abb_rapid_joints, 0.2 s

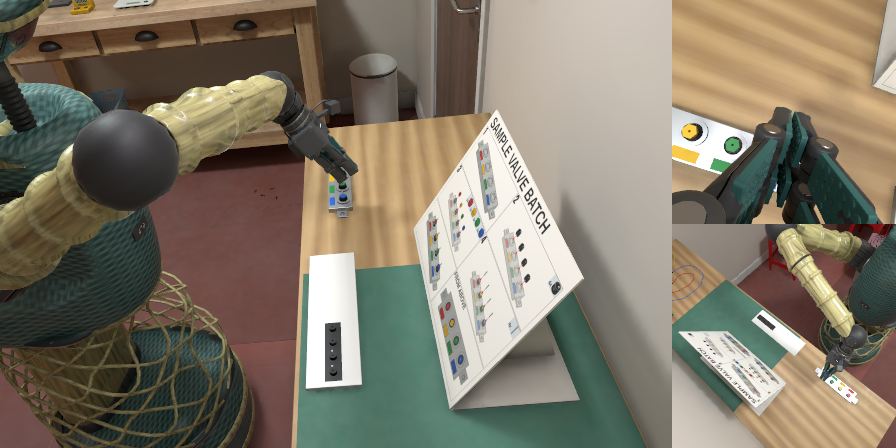R joints 126 18 71 119 85 66 90, 637 137 92, 52 12 -85, 23 -97 0, 2. Torso joints 420. Base. Camera 839 -838 766, -18 75 -64, 98 15 -10
MoveAbsJ [126.4,17.6,71.3,118.6,84.7,66.0,89.8], vmax, fine, tool0;
g_MoveTo 1.8;
Set_torso [420.0];
Set_base [0.0,0.0,0.0];

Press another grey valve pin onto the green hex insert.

MoveAbsJ [125.7,13.3,71.9,116.1,84.5,65.6,91.3], vmax, fine, tool0;
g_MoveTo 0.0;
Set_base [-0.2,0.1,0.0];
